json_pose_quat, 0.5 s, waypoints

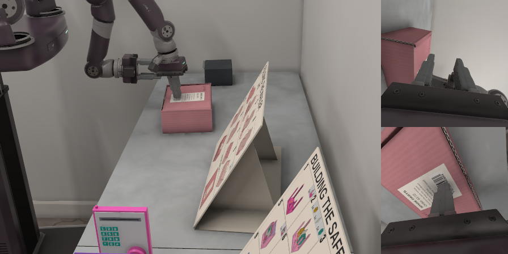R 499 31 94, 14 6 -99, -92 38 -11, 0. L 433 139 146, 100 -4 -8, 8 0 100, 40. Base. Camera 564 -1489 666, -2 91 -42, 100 -1 -5
{"right": {"position": [0.499, 0.031, 0.094], "rotation": [0.075, -0.557, 0.827, -0.015], "gripper": 0.000}, "left": {"position": [0.433, 0.139, 0.146], "rotation": [0.490, 0.530, 0.508, 0.470], "gripper": 0.040}, "base": [0.000, 0.000, 0.000]}

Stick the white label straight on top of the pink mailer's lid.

{"right": {"position": [0.499, 0.031, 0.091], "rotation": [0.073, -0.557, 0.827, -0.013]}, "left": {"position": [0.434, 0.139, 0.145], "rotation": [0.489, 0.530, 0.509, 0.470]}}
